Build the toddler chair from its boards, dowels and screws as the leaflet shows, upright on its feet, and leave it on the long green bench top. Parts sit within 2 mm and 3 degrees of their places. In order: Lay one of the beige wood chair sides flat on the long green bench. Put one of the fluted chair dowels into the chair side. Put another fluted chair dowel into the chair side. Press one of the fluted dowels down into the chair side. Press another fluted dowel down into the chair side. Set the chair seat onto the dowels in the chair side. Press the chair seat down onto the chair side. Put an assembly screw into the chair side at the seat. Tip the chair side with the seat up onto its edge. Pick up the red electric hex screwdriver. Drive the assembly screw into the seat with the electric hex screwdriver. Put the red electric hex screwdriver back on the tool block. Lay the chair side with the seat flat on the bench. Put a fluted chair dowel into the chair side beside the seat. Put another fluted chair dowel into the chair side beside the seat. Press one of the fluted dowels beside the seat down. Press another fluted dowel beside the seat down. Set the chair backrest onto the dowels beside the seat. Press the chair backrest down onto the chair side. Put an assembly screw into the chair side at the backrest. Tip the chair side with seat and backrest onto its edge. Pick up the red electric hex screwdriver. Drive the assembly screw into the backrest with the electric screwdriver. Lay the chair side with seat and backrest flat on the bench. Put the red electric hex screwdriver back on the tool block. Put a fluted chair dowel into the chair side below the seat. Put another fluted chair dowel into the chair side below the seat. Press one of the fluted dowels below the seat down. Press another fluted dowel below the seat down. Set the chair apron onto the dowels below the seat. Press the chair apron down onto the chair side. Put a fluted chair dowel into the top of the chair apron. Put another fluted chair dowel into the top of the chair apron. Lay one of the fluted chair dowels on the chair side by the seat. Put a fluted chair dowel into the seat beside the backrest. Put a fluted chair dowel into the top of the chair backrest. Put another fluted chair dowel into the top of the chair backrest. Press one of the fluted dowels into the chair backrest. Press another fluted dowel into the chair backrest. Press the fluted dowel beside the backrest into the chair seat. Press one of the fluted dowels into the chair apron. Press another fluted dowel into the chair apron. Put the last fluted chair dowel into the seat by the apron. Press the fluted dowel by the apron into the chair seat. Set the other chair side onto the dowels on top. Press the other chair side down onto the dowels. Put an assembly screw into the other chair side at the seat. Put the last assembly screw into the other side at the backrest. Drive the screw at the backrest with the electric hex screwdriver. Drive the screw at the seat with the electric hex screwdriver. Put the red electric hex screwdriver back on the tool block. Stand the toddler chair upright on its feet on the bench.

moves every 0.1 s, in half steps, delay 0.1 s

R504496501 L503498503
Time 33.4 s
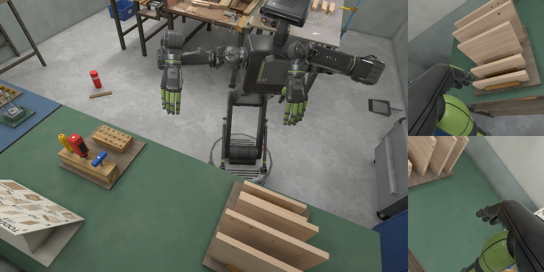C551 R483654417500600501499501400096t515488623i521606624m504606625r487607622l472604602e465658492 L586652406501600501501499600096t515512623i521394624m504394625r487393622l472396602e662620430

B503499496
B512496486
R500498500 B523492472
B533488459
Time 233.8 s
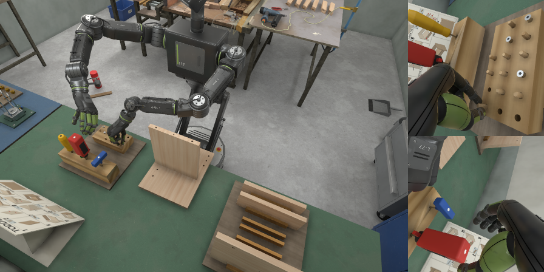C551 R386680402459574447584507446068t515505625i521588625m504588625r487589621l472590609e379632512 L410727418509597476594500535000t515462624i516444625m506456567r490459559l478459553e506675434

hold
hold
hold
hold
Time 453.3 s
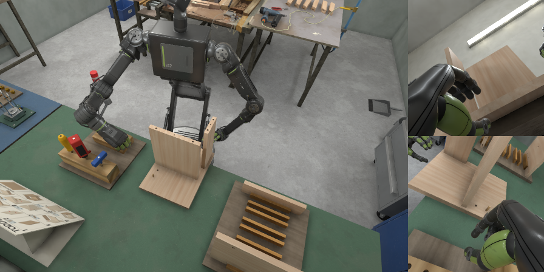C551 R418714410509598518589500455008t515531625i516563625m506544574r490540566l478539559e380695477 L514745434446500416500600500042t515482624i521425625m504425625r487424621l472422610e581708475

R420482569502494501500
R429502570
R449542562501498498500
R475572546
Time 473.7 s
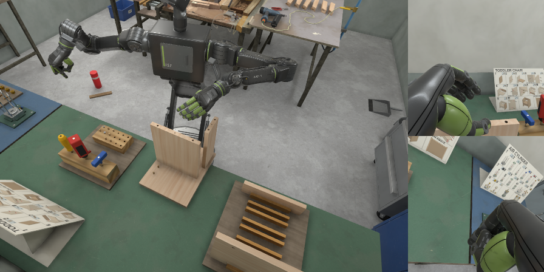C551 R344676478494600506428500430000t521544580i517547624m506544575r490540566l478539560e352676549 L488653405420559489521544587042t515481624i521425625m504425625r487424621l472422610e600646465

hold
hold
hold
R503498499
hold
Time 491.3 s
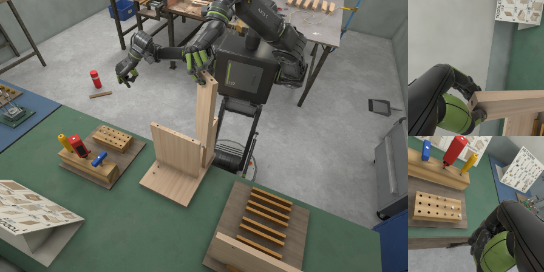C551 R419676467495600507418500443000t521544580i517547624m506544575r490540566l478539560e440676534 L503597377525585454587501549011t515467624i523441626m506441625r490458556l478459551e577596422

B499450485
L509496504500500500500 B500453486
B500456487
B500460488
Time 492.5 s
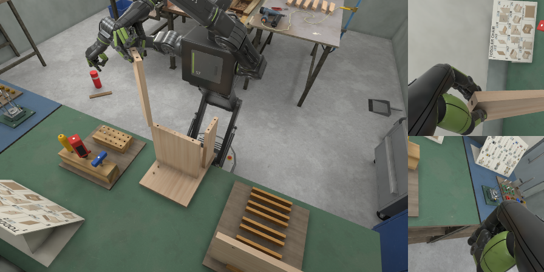C551 R379676494496600508413500450000t521544580i517547624m506544575r490540566l478539560e404675561 L456597398522585452591500542011t515467624i523441626m506441625r490458556l478459551e531596438

L506498502
hold
hold
R520518467498486499500 L496530488500514500500t507454472i495528486m499523487r499499499
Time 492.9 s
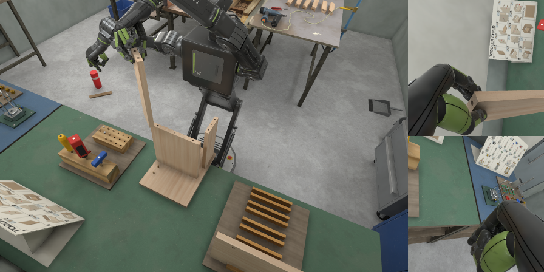C551 R380676494496600508413500450000t521544580i517547624m506544575r490540566l478539560e404676561 L456597397522585452591500542011t515467624i523441626m506441625r490458556l478459551e530596438

R538536431499472497500 L495564470500530500500t505460479i496524489m499519490e549526427
R547544415499466497500 L496580457499536502500t504467485i497521491m499516492l500499499e554536420
R548544414497466497500 L495580459499536502500t503473489i497518493m499513494e543542431
R546544417495466496500 L494580467500536500500t502475490i495515494m499512494e534550438
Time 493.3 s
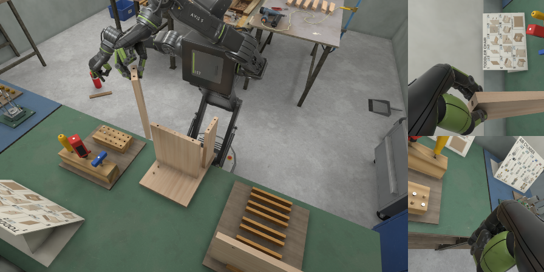C551 R385683482496600507423502437000t521544580i517547624m506544575r490540566l478539560e403673560 L454608392513585449597500526012t515467624i526442626m506440625r489457556l478458551e539601426

R545544421495466496500 L494580478500536500500t503476491i493512495m500511494e532554442
R545544421495464496500 L499586487502536501500t504478492i497513495m500510495e536560443
R547544420495464496500 L506590491502534501500t503479493i498512495m500509496e540562449
R548544418495466496500 L513594501499534502500t503480494m500508497e545564453
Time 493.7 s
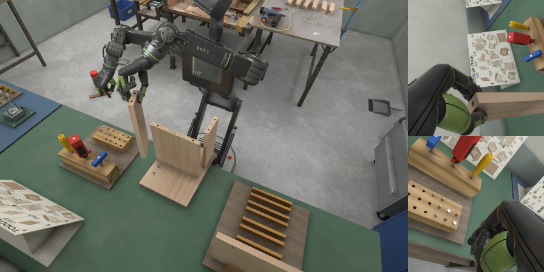C551 R396694462498600505444503417000t521544580i517547624m506544575r490540566l478539560e399662556 L452629386497585448600500496013t515469624i524442626m506441625r489457555l478458550e547612412

R546544417497466497500 L517596511499534502500i497511496e541564458
R545544419497466497500e484406416 L519594518500534500500t503481493e540566464
R545544421495466496500 L519594523500532500500i498511496e533566470
R545544421495466496500 L517592522502528501500t502481494m500507497e531562476
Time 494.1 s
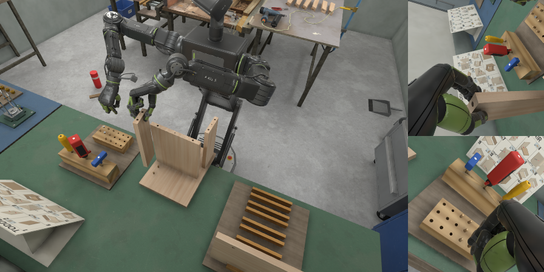C551 R405705445500600504466503406000t521544580i517547624m506544575r490540566l478539560e394640541 L454651388484585450596501471013t515469625i523441626m506441625r489457555l478458550e556626403

R544544418495466496500 L516586519502524501500t501482494
R546546417495466496500e509466381 L512572513500516500500
R546544417495464496500e518476380 L508556507
R545542419495466496500 L505528504
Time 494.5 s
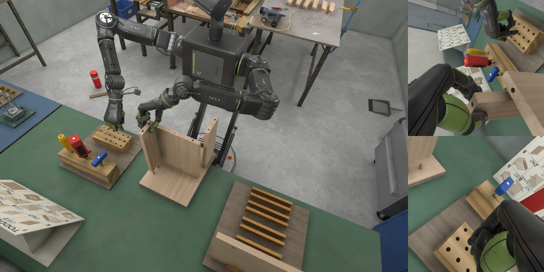C551 R414715427502600502491502400000t521544580i517547624m506544575r490540566l478539560e394630518 L456669392476585453590501457013t515469624i524442626m506441625r489457555l478458550e563639399

R541540424495468496500
R526524452496480499500
R509506482
L503496503
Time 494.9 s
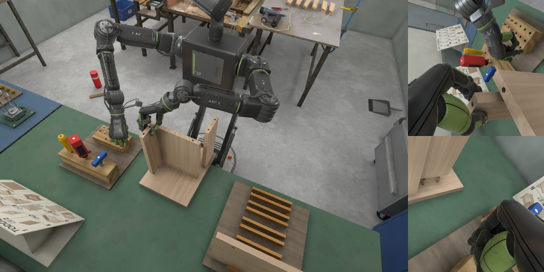C551 R421723414504600501509501400000t521544580i517547624m506544575r490540566l478539560e399629497 L456671391476585453590501457013t515469624i524442626m506441625r489457555l478458550e563641399

hold
hold
hold
R506498500 L503496499
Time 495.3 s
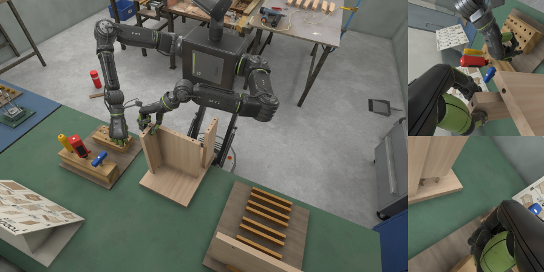C551 R421722414504600501509500400000t521544580i517547624m506544575r490540566l478539560e399629497 L456671392476585453590501457013t515469624i524442626m506441625r489457555l478458550e563641399

L501496498
hold
hold
hold
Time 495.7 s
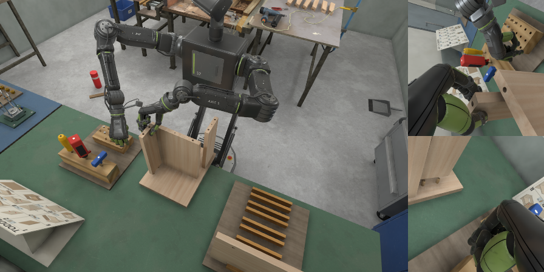C551 R421722414504600501509500400000t521544580i517547624m506544575r490540566l478539560e399629497 L456671391476585453590501457013t515469624i524442626m506441625r489457555l478458550e563641399

L507498505
L508500507t502482494
L510502508501498503500
L508502507
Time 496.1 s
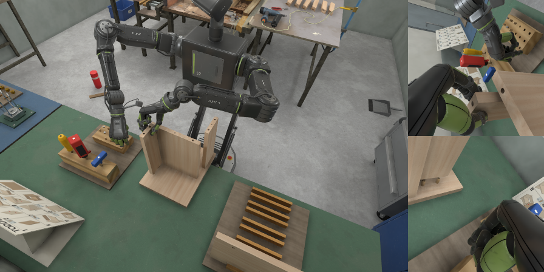C551 R421722414504600501509500400000t521544580i517547624m506544575r490540566l478539560e399629497 L457672392476585453590502457013t515469624i524442626m506441625r489457555l478458550e563641399

L508502507
L507500509501498503500
L506498507
L505498504500500500500
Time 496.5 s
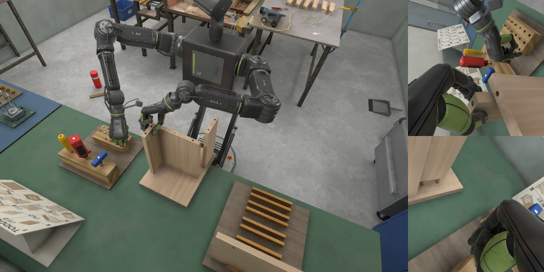C551 R421722414504600501509500400000t521544580i517547624m506544575r490540566l478539560e399629497 L458673393475585454591504458013t515469624i524442626m506441625r489457555l478458550e565642398

L504496501
hold
hold
L502496501
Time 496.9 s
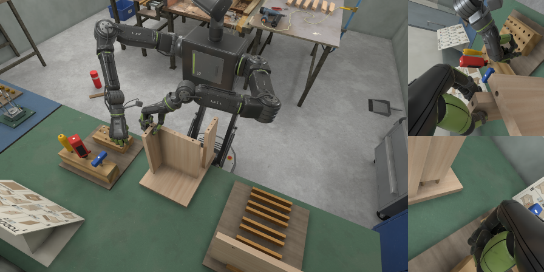C551 R421722414504600501509500400000t521544580i517547624m506544575r490540566l478539560e399629497 L458673393476585454591503458013t515469624i524442626m506441625r489457555l478458550e565642398

L501496498
L500496496500502500500
L500496496
L500496496
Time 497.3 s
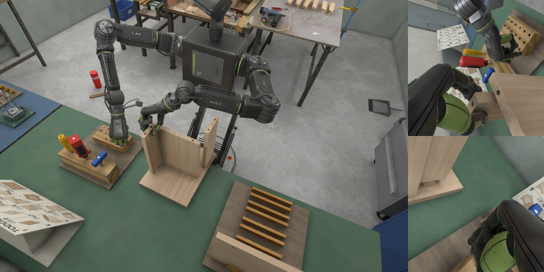C551 R421722414504600501509500400000t521544580i517547624m506544575r490540566l478539560e399629497 L457673393475585454590503457013t515469624i524442626m506441625r489457555l478458550e564642398

L501496498
L503496499
hold
hold
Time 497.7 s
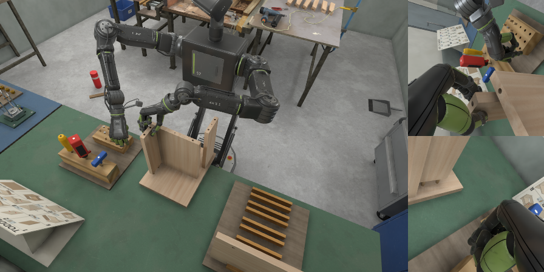C551 R421722414504600501509500400000t521544580i517547624m506544575r490540566l478539560e399629497 L457673392475585454590503457013t515469624i524442626m506441625r489457555l478458550e564642398

hold
Lt503482494m499508496
L503496503
hold
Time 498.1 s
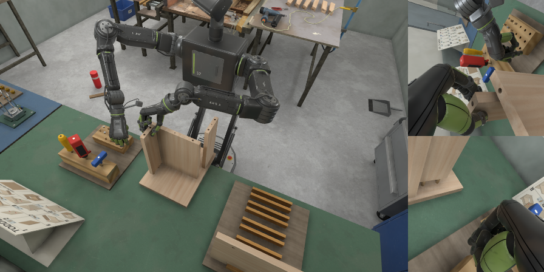C551 R421722414504600501509500400000t521544580i517547624m506544575r490540566l478539560e399629497 L457673392475585454590503457013t516469624i524442626m506441625r489457555l478458550e564642398

hold
hold
hold
L504496501498502499500
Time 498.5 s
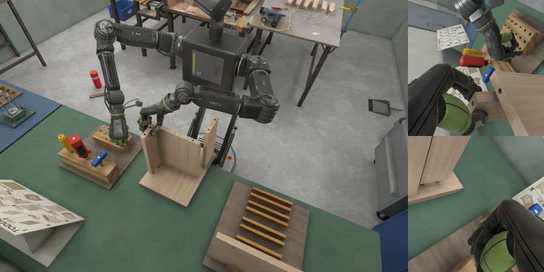C551 R421722414504600501509500400000t521544580i517547624m506544575r490540566l478539560e399629497 L457673392475585454590503457013t516469624i524441626m506441625r489457555l478458550e564642398

hold
L502496501499500497500
L502496501499500497500
hold
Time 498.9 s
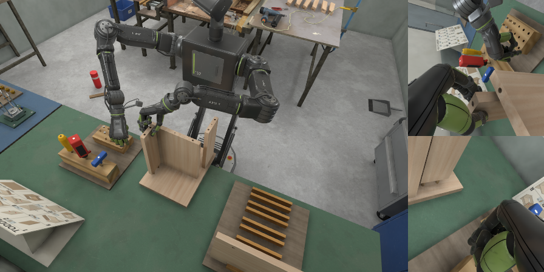C551 R421722414504600501509500400000t521544580i517547624m506544575r490540566l478539560e399629497 L457673392476585453590501457013t516469624i524441626m506441625r489457555l478458550e563642398

hold
L503498503
L505498504500502500500
L505498504
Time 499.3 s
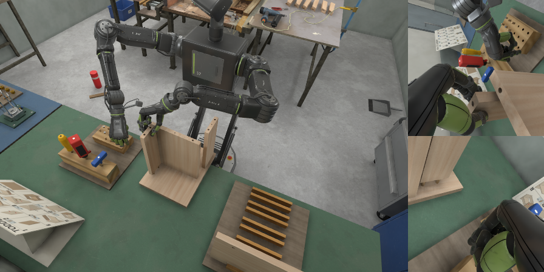C551 R421722414504600501509500400000t521544580i517547624m506544575r490540566l478539560e399629497 L457673392476585453590501456013t516469624i524441626m506441625r489457555l478458550e563642398

L505498504
L505498504500502500500
Lt501482494
L504498501
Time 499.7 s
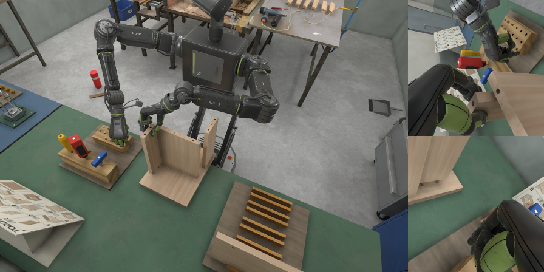C551 R421722414504600501509500400000t521544580i517547624m506544575r490540566l478539560e399629497 L457673392476585454589501455013t516469624i524441626m506441625r489457555l478458550e563642398

hold
hold
L504496501499500502500
hold
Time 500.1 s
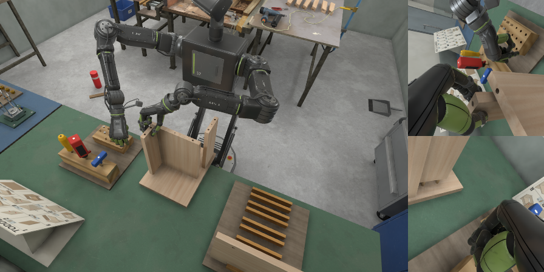C551 R421722414504600501509500400000t521544580i517547624m506544575r490540566l478539560e399629497 L457673392476585454589501455013t516469624i524442626m506441625r489457555l478458550e563642398

hold
hold
L501496503
hold
hold
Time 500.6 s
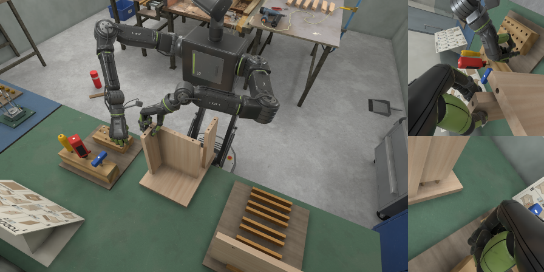C551 R421722414504600501509500400000t521544580i517547624m506544575r490540566l478539560e399629497 L457673392475585454589501455013t516469624i524442626m506441625r489457555l478458550e564642398

L501498503
hold
hold
hold
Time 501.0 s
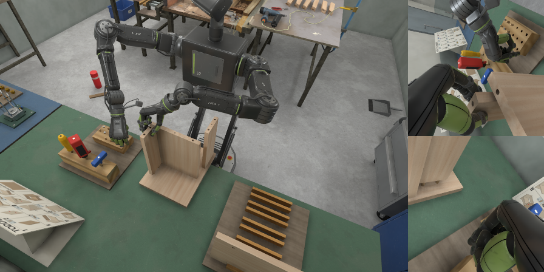C551 R421722414504600501509500400000t521544580i517547624m506544575r490540566l478539560e399629497 L456673392475585454589501455013t516469624i524442626m506441625r489457555l478458550e563642398

L503502503
L503508503
L504512501
L504510501
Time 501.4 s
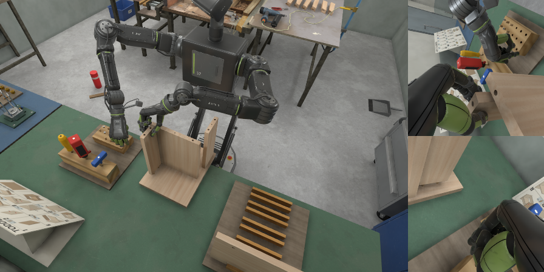C551 R421722414504600501509500400000t521544580i517547624m506544575r490540566l478539560e399629497 L456675393475585454589501455013t516469624i524442626m506441625r489457555l478458550e563643398

L504510501
hold
hold
L504502500
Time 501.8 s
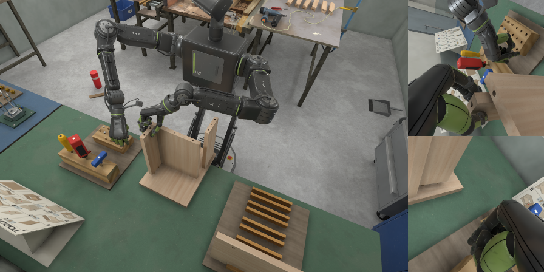C551 R421722414504600501509500400000t521544580i517547624m506544575r490540566l478539560e399629497 L456675393475585453589502455013t515469624i524442625m506441625r489457555l478458550e563643398

L504494500
L504486500e499486502
L502482501
L503484503
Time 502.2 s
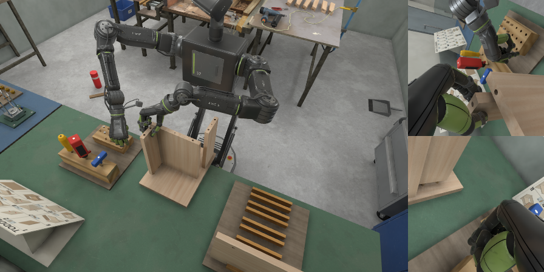C551 R421722413504600501509500400000t521544580i517547624m506544575r490540566l478539560e399629497 L456674392475585454589501455013t515469624i524442625m506441625r489457555l478458550e563642398

hold
L504494501
hold
hold
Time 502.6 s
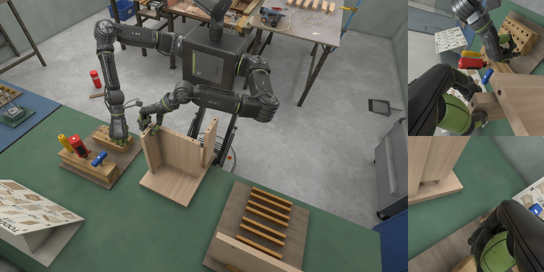C551 R421722414504600501509500400000t521544580i517547624m506544575r490540566l478539560e399629497 L456673393475585454589501455013t515469624i524442625m506441625r489457555l478458550e563641399

hold
L506496502
L507494503501500503500
L508494501501498503500
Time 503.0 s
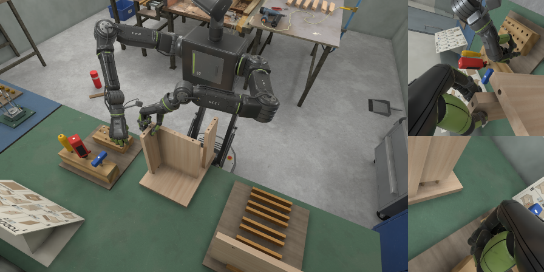C551 R421722414504600501509500400000t521544580i517547624m506544575r490540566l478539560e399629497 L457673393475585454589501455013t515469624i524442625m506441625r489457555l478458550e563641399

L508496501501498503500
L508496501
L508496501501498503500
hold
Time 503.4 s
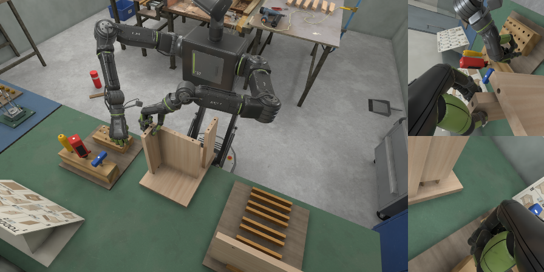C551 R421722414504600501509500400000t521544580i517547624m506544575r490540566l478539560e399629497 L458672392474585454590503456013t515469624i524442625m506441625r489457555l478458550e565642398

hold
hold
hold
L502498501
hold
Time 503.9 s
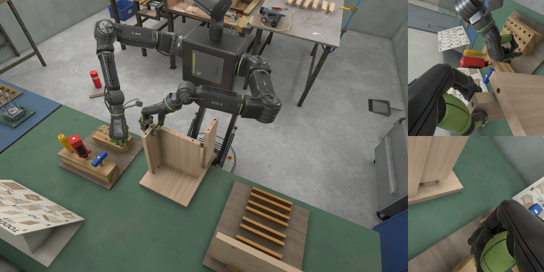C551 R421722414504600501509500400000t521544580i517547624m506544575r490540566l478539560e399629497 L458672392474585454590504457013t515469624i524442625m506441625r489457555l478458550e565642398

L504500501
hold
L504498500
L503498499
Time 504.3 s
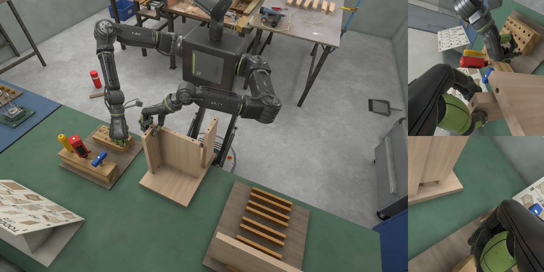C551 R421722414504600501509500400000t521544580i517547624m506544575r490540566l478539560e399629497 L458673392474585454590504456013t515469624i524442625m506441625r489457555l478458550e565642398

L503500499
L502504501
L503508503
L503510503
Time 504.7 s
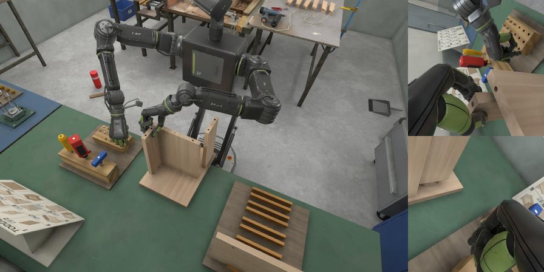C551 R421722414504600501509500400000t521544580i517547624m506544575r490540566l478539560e399629497 L458674392474585454590504457013t515469624i524442625m506441625r489457555l478458550e565643398

L504510501
hold
hold
hold
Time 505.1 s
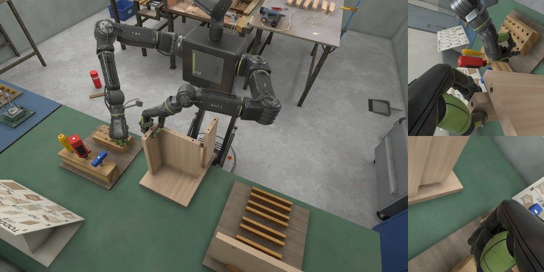C551 R421722414504600500509500400000t521544580i517547624m506544575r490540566l478539560e399629497 L458675392474585454590504456013t515469624i524442625m506441625r489457555l478458550e566644398

L503510499
L502518501
L504522501
L504528500t502486496i498508497m500505498
L505522498t502495499i499503499m500502499
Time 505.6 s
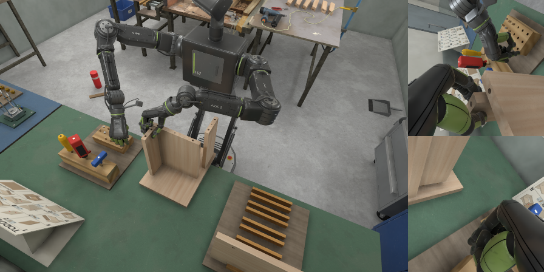C551 R421722414504600500509500400000t521544580i517547624m506544575r490540566l478539560e399629497 L457677392473585454590505456013t514469624i524442625m506441625r489457555l478458550e566645398

R503498499 L505508498t501501500i500499500m500499500
L504500500t501503500i500497500m500497500
L504494500t501505500i500495500m500495500
L504490501t501514500i501483499m500485500r500502504l500500503
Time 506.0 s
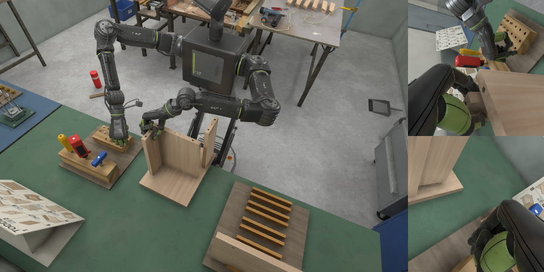C551 R421722414505600501509500400000t521544580i517547624m506544575r490540566l478539560e399629497 L457679392474585454590504456017t514471624i524439626m506439625r489457555l478458550e566645398

L504488501t501510500i500484499m500486500r500501503l500502503
L504488501t500505500i500491500m500491500r500502507l501502504
L503484503m500498500r500501504l501502505
L508470512
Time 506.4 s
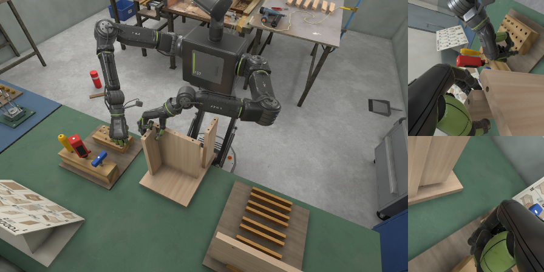C551 R421722414504600501509500400000t521544580i517547624m506544575r490540566l478539560e399629497 L458677392474585454590504457043t515482624i524423625m506424625r490459560l478459554e566645398

L514456523r500500502l500500503
L519448529i500501500
L517452526r500500502l501500501e507470505
L510470517r500500502
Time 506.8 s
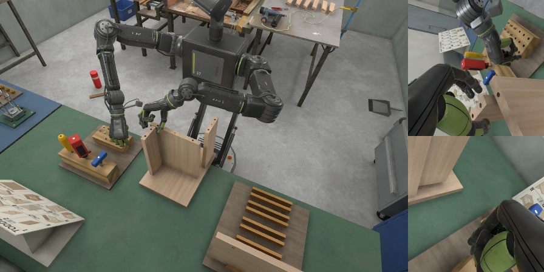C551 R421722414504600501509500400000t521544580i517547624m506544575r490540566l478539560e399629497 L460669396474585454590504456042t515481624i524424626m506424625r490459564l478460558e567641398

L506488507l501501501
hold
L503498499r500500501
hold
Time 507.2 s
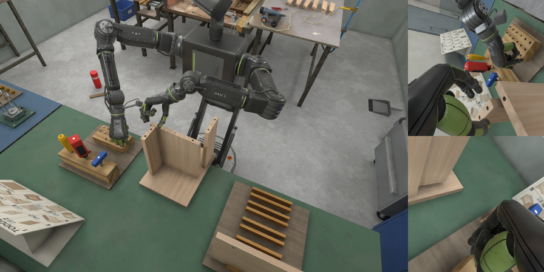C551 R421722414504600501509500400000t521544580i517547624m506544575r490540566l478539560e399629497 L461665398474585454590504457042t515481624i524425626m506424625r490460565l479461559e568638399

hold
Lt505498500i500496500m501500501
Lt530484498i501478499m501487503r500501505l500500501
Lt549462486i502455490m500461501r499491534l500501513
